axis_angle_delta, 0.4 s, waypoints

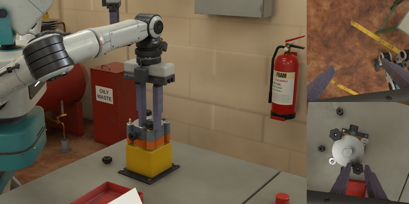R 481 -183 164, 0 0 -100, 82 -57 0, 36. L 351 445 296, 0 0 -100, 0 -100 0, 128. Camera 484 -1299 572, 1 95 -30, 100 -1 -2

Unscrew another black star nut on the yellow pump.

right position: 0.0 0.0 0.0; rotation: 0.00 0.00 -1.00 53.5
left position: 0.0 0.0 0.0
